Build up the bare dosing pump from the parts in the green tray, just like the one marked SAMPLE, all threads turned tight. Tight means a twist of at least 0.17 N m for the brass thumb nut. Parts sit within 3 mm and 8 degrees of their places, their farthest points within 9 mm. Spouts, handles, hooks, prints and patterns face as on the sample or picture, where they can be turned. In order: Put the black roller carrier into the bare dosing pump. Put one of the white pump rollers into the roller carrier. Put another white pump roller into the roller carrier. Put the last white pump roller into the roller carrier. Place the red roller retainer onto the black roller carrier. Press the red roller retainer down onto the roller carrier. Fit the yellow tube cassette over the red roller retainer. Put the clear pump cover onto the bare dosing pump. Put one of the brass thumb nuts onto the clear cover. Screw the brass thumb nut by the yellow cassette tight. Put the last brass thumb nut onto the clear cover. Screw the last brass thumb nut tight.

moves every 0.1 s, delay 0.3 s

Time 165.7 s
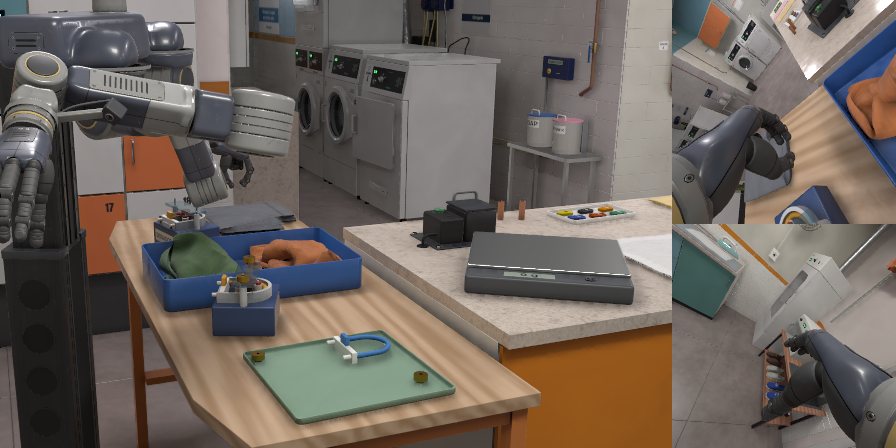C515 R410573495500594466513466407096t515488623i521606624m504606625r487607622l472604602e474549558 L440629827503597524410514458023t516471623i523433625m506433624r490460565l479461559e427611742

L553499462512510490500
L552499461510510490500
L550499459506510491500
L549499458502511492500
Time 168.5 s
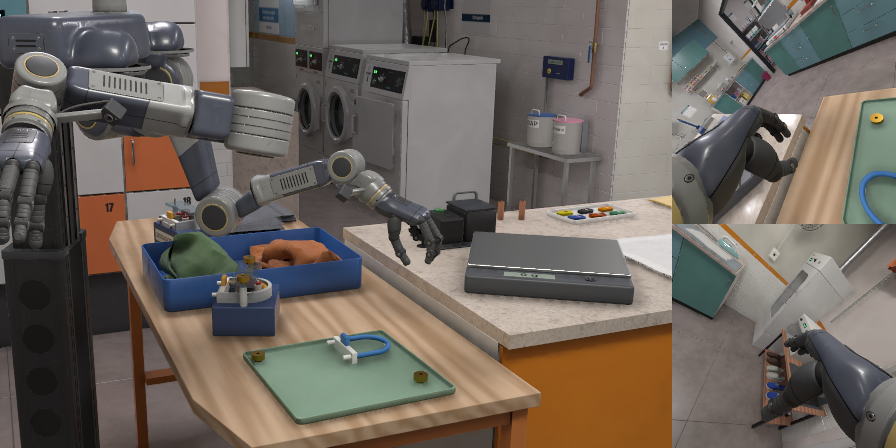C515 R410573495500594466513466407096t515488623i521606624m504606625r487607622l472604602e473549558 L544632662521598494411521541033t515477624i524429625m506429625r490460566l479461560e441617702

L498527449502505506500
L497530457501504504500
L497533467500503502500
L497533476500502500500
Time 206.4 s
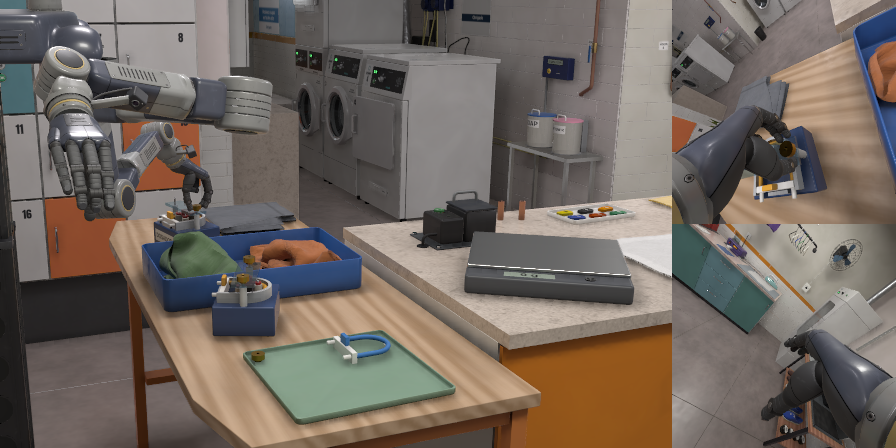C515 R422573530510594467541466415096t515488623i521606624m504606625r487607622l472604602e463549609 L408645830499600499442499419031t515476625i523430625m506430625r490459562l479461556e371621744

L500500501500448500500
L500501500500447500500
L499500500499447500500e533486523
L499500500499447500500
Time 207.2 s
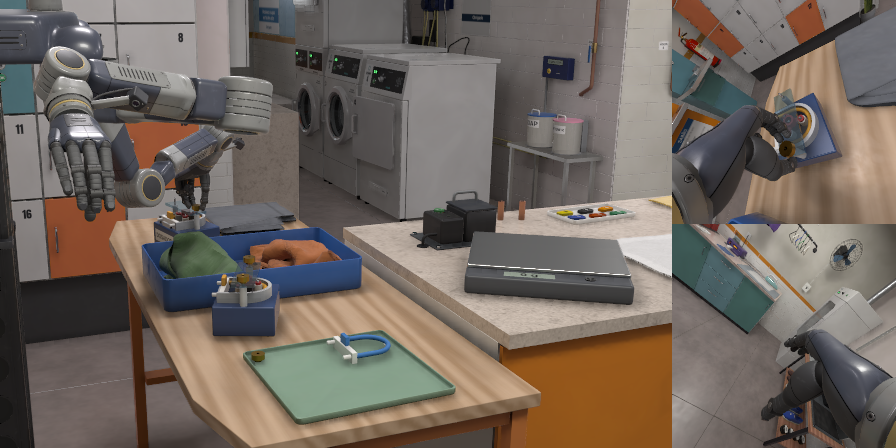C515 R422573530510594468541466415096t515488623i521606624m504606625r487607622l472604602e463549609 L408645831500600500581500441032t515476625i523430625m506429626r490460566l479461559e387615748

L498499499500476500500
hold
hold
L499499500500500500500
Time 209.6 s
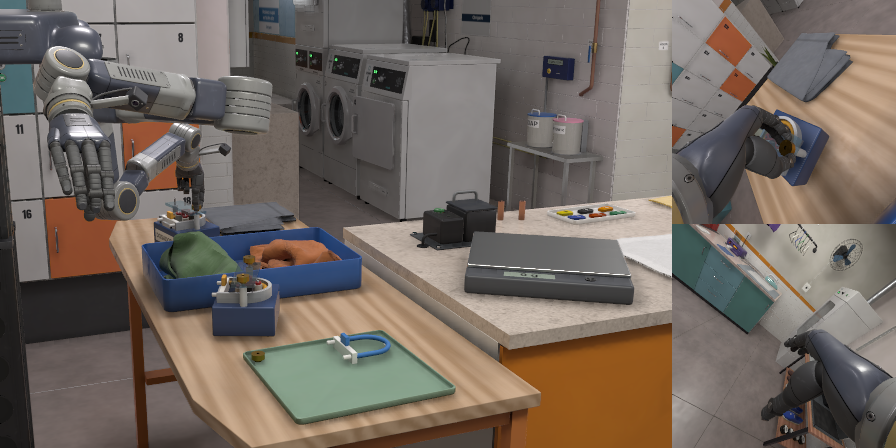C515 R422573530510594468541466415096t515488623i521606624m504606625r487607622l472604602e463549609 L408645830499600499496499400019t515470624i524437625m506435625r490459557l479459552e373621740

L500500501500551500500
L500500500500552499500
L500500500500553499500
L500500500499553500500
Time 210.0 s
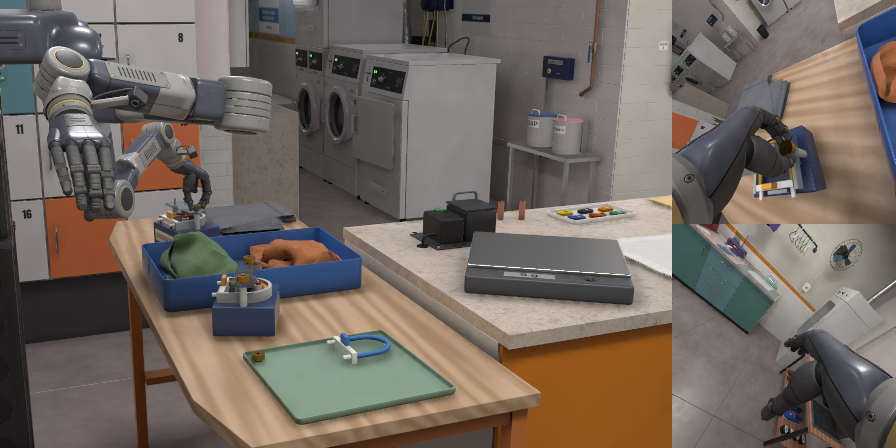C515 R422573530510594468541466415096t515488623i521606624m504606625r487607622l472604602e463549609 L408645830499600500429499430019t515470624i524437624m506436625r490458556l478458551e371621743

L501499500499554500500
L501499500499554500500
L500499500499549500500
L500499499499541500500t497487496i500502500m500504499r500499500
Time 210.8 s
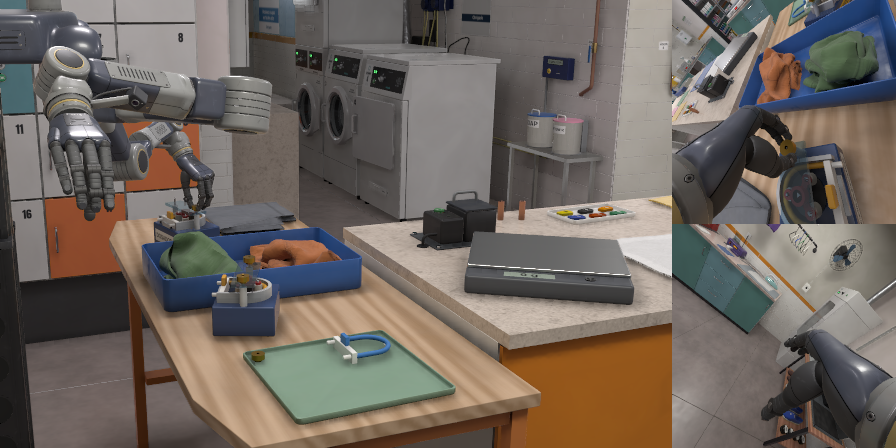C515 R422573530510594468541466415096t515488623i521606624m504606625r487607622l472604602e463549609 L408645831500600501421500561019t517470624i524436625m506436625r490457556l478458551e374605776

hold
hold
L501499499500499500500t498494499i500502500m500503499
L501499499500497500500t500501500i499500500m500501500
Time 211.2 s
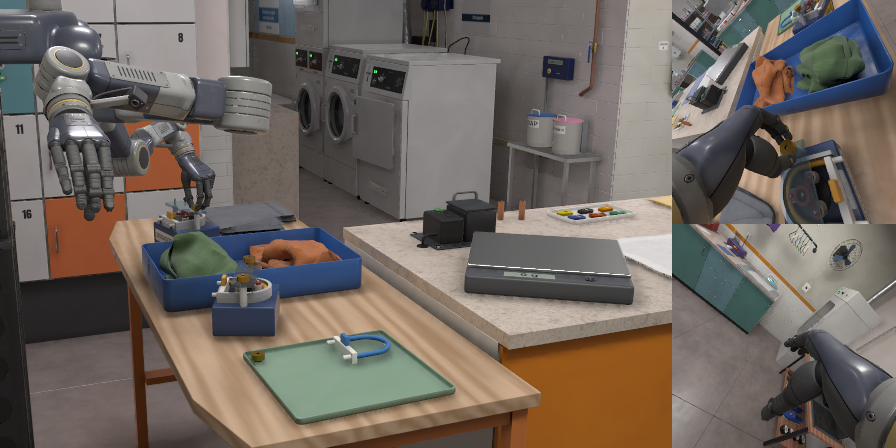C515 R422573530510594467541466415096t515488623i521606624m504606625r487607622l472604602e463549609 L408645831500600500425500566019t516470624i524436625m506435625r490457556l478458551e374603779

L501499499499493501500t500501500i500498500m500498500
L501500499499486501500t500502500i500497500m500497500
L500500499500471501500t500503500i500496500m500495500
L499500498500456501500t499504500i500496500m500496500r500501502l500501501
L499500498499449500500r500500504l500500503
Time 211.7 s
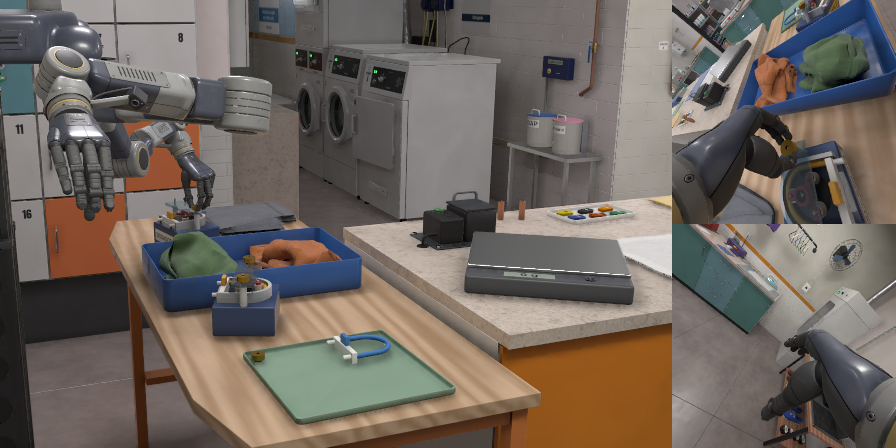C515 R422573530510594467541466415096t515488623i521606624m504606625r487607622l472604602e463549609 L408645831501600500422500562022t517472625i524435625m506435626r490457556l478458551e374604778

L499499498500448500500t499503500r500502506l500501503
L499499499500448500500t499501500r500501503l501502506
L499500500500448500500r500500502
L500500500500448500500r500500502l500500503
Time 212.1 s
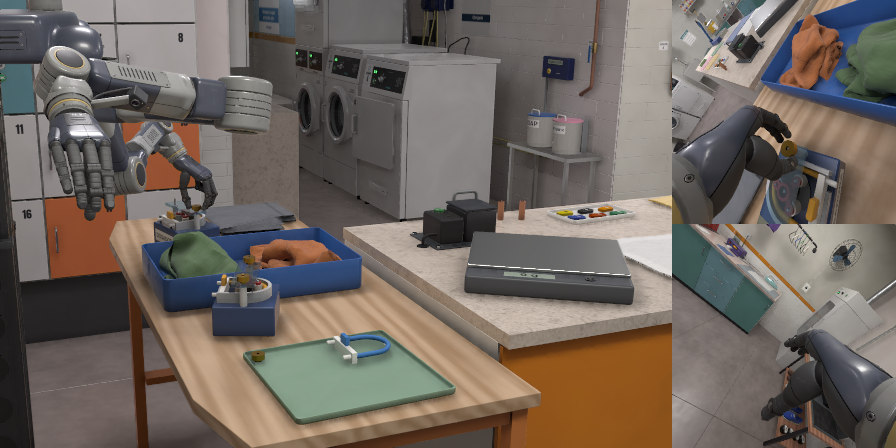C515 R422573530510594467541466415096t515488623i521606624m504606625r487607622l472604602e463549609 L408645831500600500400500508031t516476625i524431625m506430625r490458558l478459552e374613764

L500499500500448500500l500500502
L499499500500449500500r500500502
L500500500500450500500r500500502
L500500500500449500500
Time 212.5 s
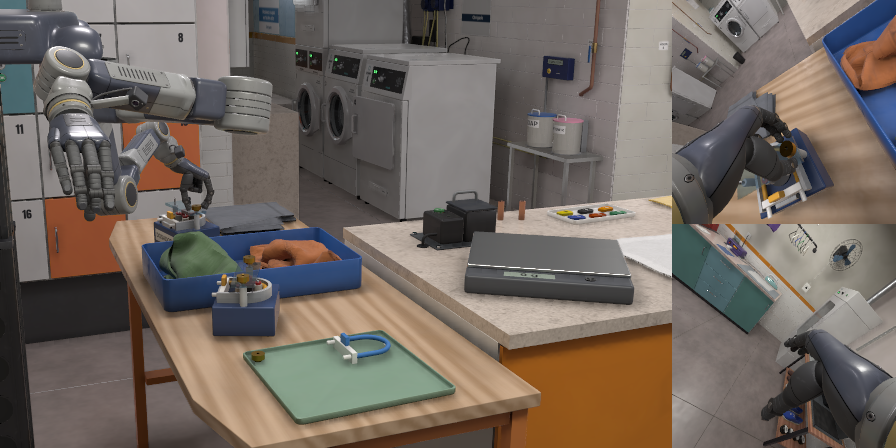C515 R422573530510594467541466415096t515488623i521606624m504606625r487607622l472604602e463549609 L408645830499600500424499435032t515477625i524430625m506430625r490458562l479461558e372620746

L500500501501448500500r500501501
L499500501500447500500r500501501
L499500501500447500500
L499500501500447500500
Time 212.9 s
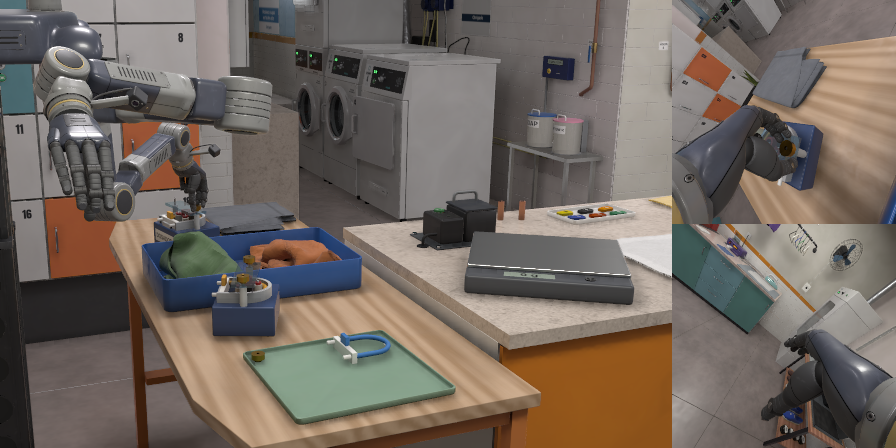C515 R422573530510594468541466415096t515488623i521606624m504606625r487607622l472604602e463549609 L408645830500600499489499401032t515477625i524430625m506430625r490459565l478461559e372621740

L498500500499447500500
L498500499499447500500
L499499500499449500500
L499499500499456500500
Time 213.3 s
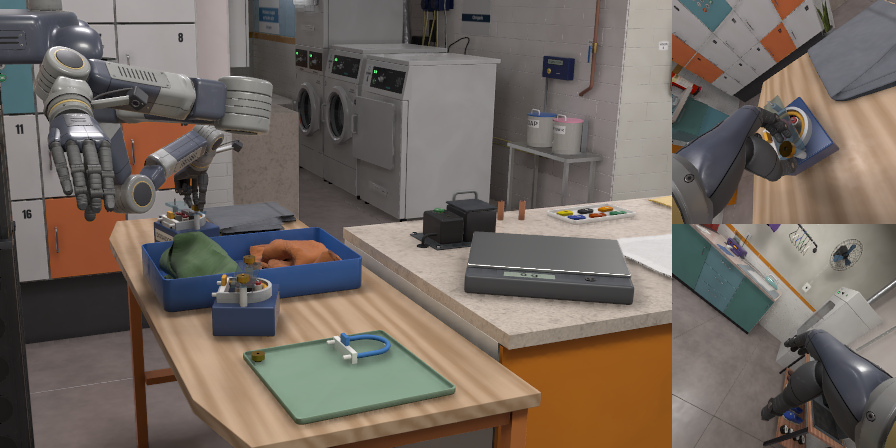C515 R422573530510594468541466415096t515488623i521606624m504606625r487607622l472604602e463549609 L408645831500600501563500422032t515477625i524430625m506430625r490460566l478461559e384617746

L498499500500464500500
L498499499500479500500
L499499499500493500500
L499500499500499500500
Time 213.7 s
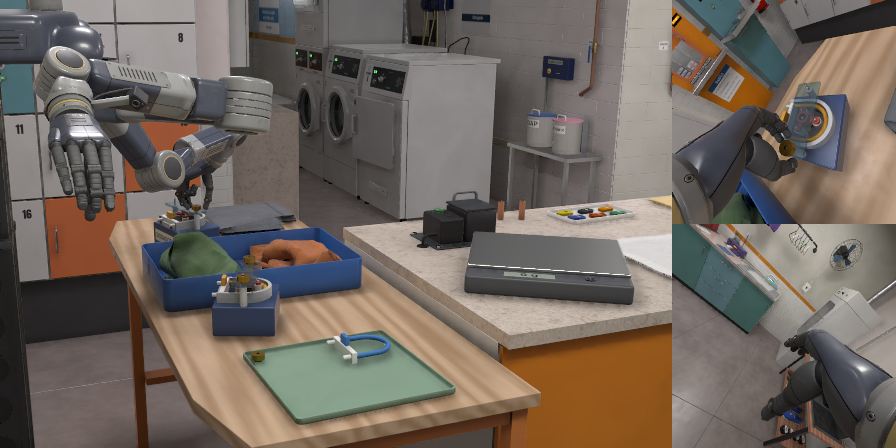C515 R422573530510594468541466415096t515488623i521606624m504606625r487607622l472604602e463549609 L408645831500600500598500478032t515477625i524430625m506430625r490460566l478461559e399605758

hold
Lt500495500i499503500m500504500
Lt500487500i499512500m500512500
L499500501500501500500t500496499i499502500m500502499
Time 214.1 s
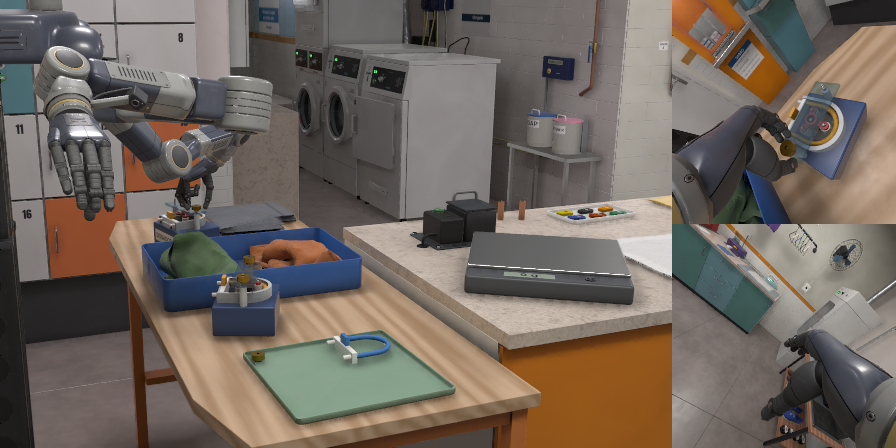C515 R422573530510594468541466415096t515488623i521606624m504606625r487607622l472604602e463549609 L408645830500600500600500504032t515477625i524430625m506430625r490460566l478461559e401601761

Lt500498500i500502500m500501500
L499500500500502500500t501495498i500502499m500504498
L499499500500506500500t501490497i500506498m500507498r500500498l501500498
L499499500500511500500t501490497r500500497
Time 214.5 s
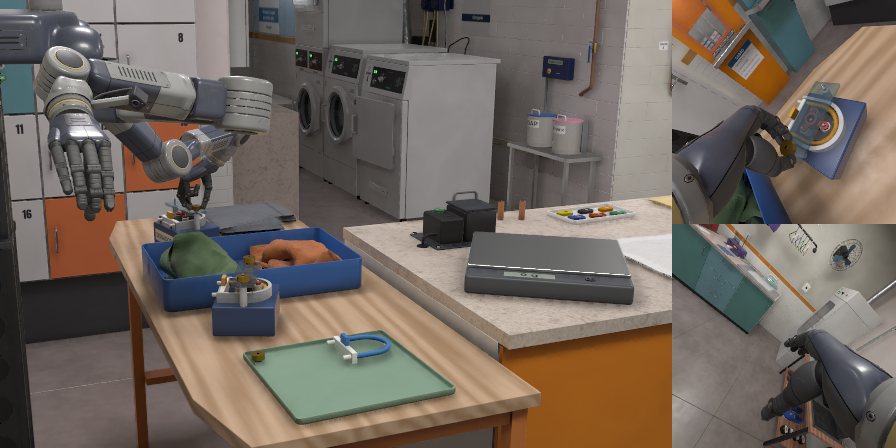C515 R422573530510594468541466415096t515488623i521606624m504606625r487607622l472604602e463549609 L408645831500600500600500504021t515471625i524436626m506435626r490460566l478461559e401601761

L499500500500526499500i499504499l501500497
L499500500500543499500r500500497
L499499500500551500500r500500497l500500498
L500499500500552500500t500490497r500500497l500500498
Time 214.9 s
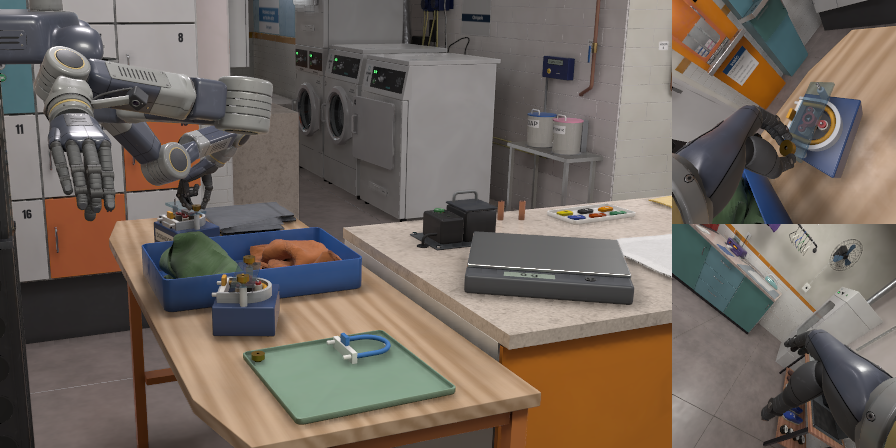C515 R422573530510594467541466415096t515488623i521606624m504606625r487607622l472604602e463549609 L408645831500600500600500497019t515471624i524437625m506436625r490460565l479461558e400603760

L500500500500552500500t500488497i500504499m500506498r500500497l500500498
L500500500500553500500t500487497i500505499l500499498
L499500500500553500500m500507498r500499497l500499498
L499500500500552500500l500499498
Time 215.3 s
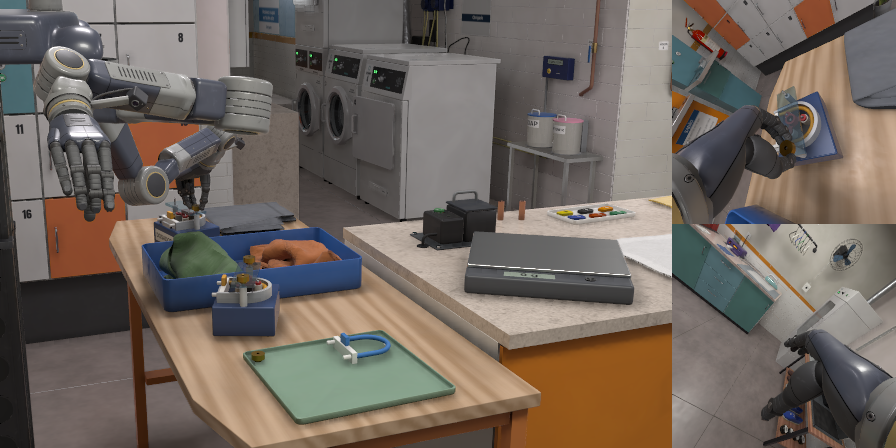C515 R422573530510594468541466415096t515488623i521606624m504606625r487607622l472604602e463549609 L408645831500600499573499431019t516471624i523437625m506436625r490460561l479461555e387615748

L500500500500551500500
L500500500500551500500r499499499l500499499
L500500500500551499500
L500500500500550499500
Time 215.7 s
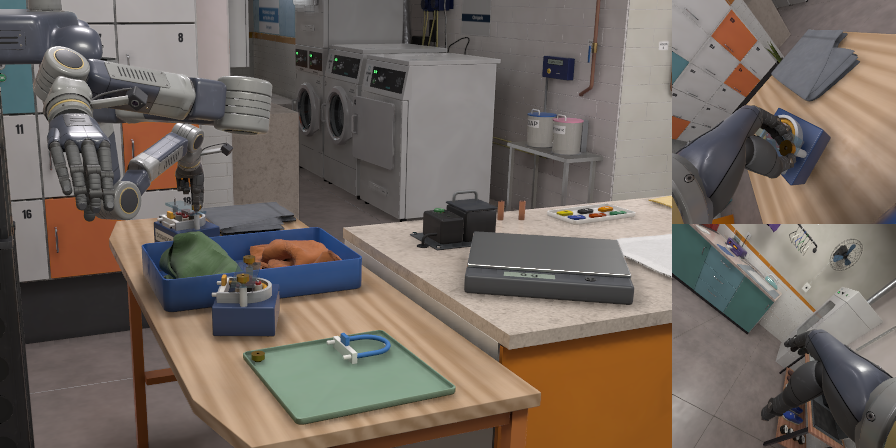C515 R422573530510594468541466415096t515488623i521606624m504606625r487607622l472604602e463549609 L408645830500600499502499400018t515470624i524438625m506436625r490459557l479459552e373621740

L500500500500551499500r500498499
L500500500500552499500
L500500500500553500500
L500500500500554500500
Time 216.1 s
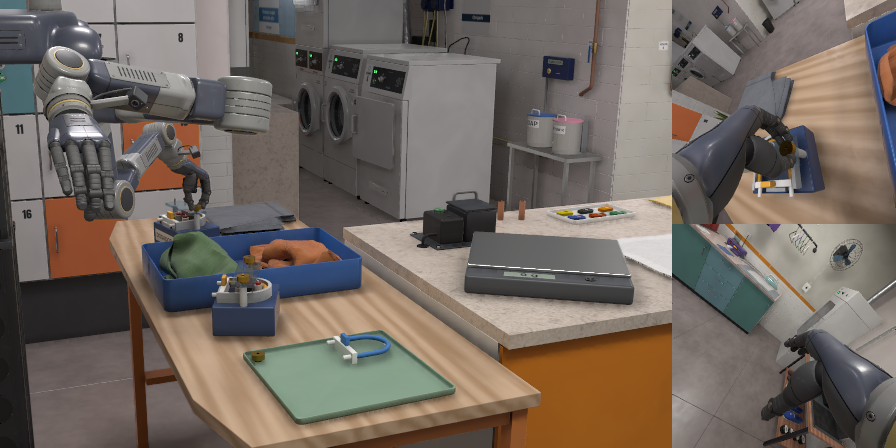C515 R422573530510594468541466415096t515488623i521606624m504606625r487607622l472604602e463549609 L408645830499600500433499425018t515471624i524438625m506437625r490458557l478459551e371621744

L500500500499554500500
L500500499499553500500
L500500499499547500500
L500500499499539500500
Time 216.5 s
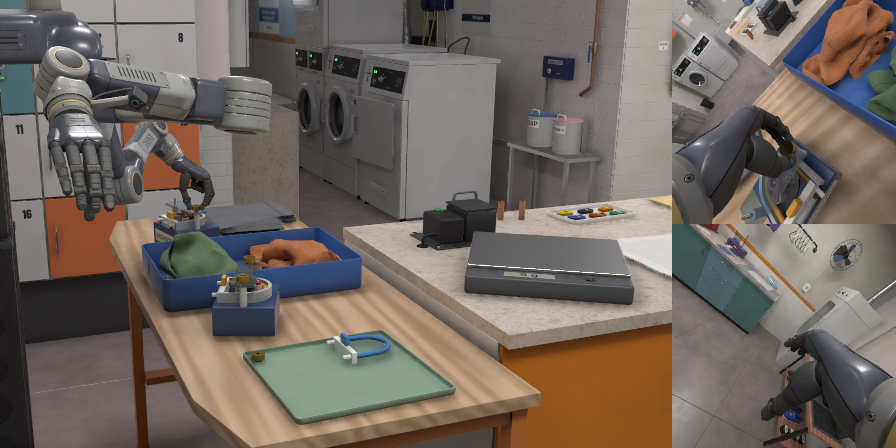C515 R422573530510594468541466415096t515488623i521606624m504606625r487607622l472604602e463549609 L408645830499600501400500494018t516471625i524438625m507437625r490457556l478458551e374615760

L500499499500525500500
hold
hold
Lt498488497m500505498
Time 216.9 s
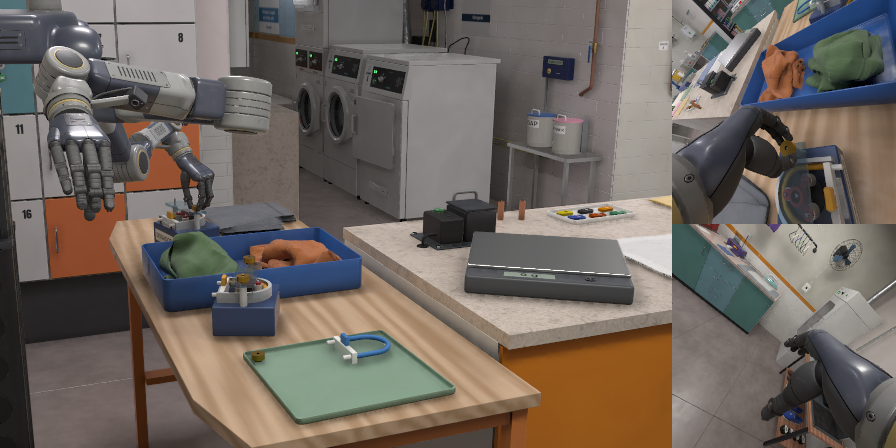C515 R422573530510594468541466415096t515488623i521606624m504606625r487607622l472604602e463549609 L408645830500600500419500559019t517471625i524438625m507437625r490457556l478458551e374605777

L500500499499498501500t499494499i499502500m500502499
L500500500499493501500t500501500i500499500m500499500
L501499499500486501500t500502500i500498500m500499500
L501500499500470500500t500503500i500497500m500498500
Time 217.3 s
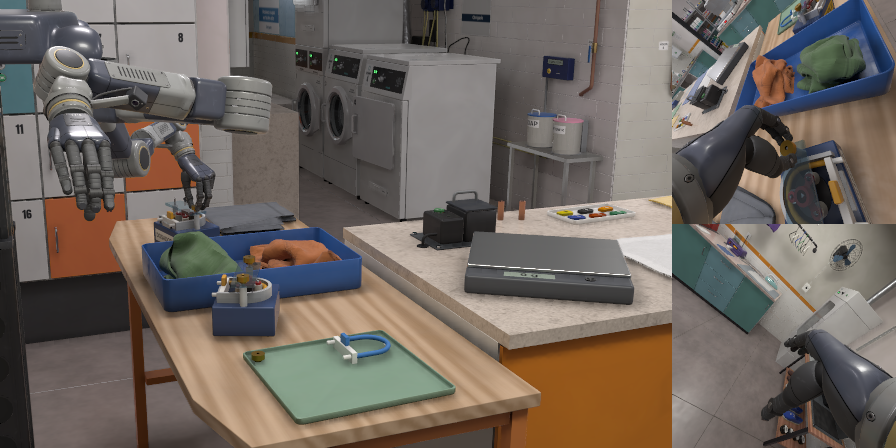C515 R422573530510594467541466415096t515488623i521606624m504606625r487607622l472604602e463549609 L408645830501600501424500566019t516471625i524438625m507437626r490457556l478458551e374603778

L500500499500455500500t500503500i500496500m500496500
L499500499499448500500t500504500i500494500m500494500r500501502l500501502
L499499499500447500500t499504500r500502506l500501503
L499499499500447500500r500501504l501503504
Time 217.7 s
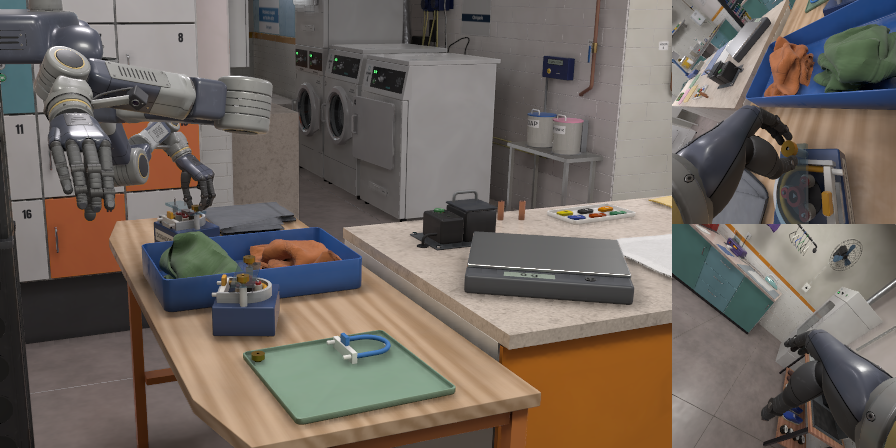C515 R422573530510594467541466415096t515488623i521606624m504606625r487607622l472604602e463549609 L408645831500600500407500537025t516475625i524435626m507434626r490457556l478458551e374607773

L499500499500447500500t499500500r500503504l501501505
L499500500500448500500r500502504
L500499500500449500500l500500503
L500499500500449500500
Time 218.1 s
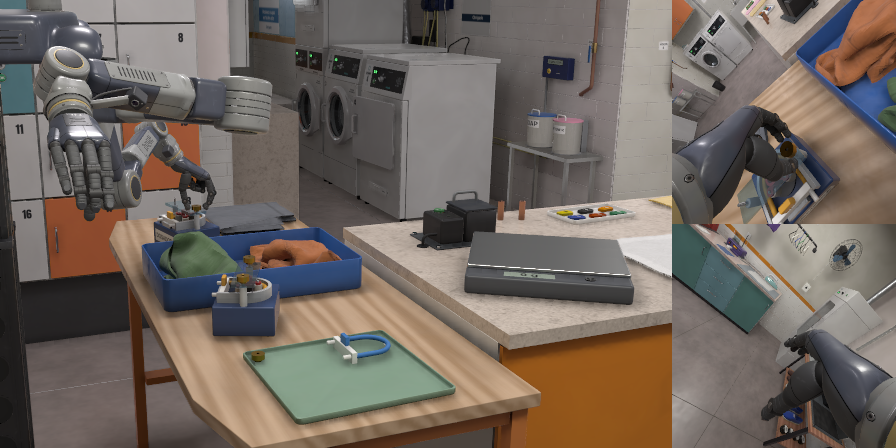C515 R422573530510594467541466415096t515488623i521606624m504606625r487607622l472604602e463549609 L408645830500600500405500468034t516478625i524430626m507429626r490458560l478460554e373618754

L500500501500449500500t500499500i499500500r500500502l500500501e509501484
L500500501500449500500
L500500500500448500500r500499501
L499501500500446500500r500499501
